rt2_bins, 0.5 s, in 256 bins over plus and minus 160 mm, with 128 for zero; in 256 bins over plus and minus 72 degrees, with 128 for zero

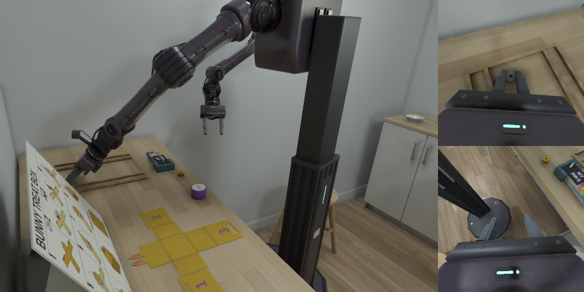R 337 85 905, -51 42 -75, 63 78 1, 59. L 445 672 836, 45 53 -72, 76 -65 0, 20. Base. Camera -582 1044 1379, 63 -68 -38, -72 -69 5

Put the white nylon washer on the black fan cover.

0 128 128 128 128 128 128 119 121 111 153 128 128 125 232 128 128 128
